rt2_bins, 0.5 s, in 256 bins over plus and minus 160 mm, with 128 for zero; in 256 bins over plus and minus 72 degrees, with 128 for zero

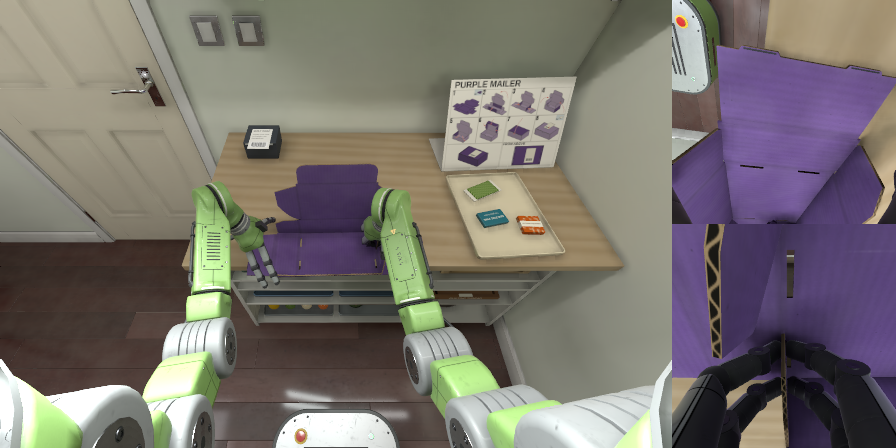R 606 -117 24, 32 1 -95, -4 100 0, 0, tips 18 -6 147, 18 7 146, -18 8 147, -18 -6 145. L 554 186 28, 6 -34 -94, 98 18 0, 126, tips 19 101 127, 18 -101 130, -18 -105 126, -18 102 129. Base. Head 0 53. Camera 103 1 758, 60 0 -80, 0 -100 0

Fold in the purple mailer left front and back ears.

0 128 128 128 128 128 128 255 128 128 128 128 128 128 128 128 128 128 128 128 133 119 131 129 128 114 0 128 113 140 128 144 138 128 128 128 128 115 137 128 128 128 128 128
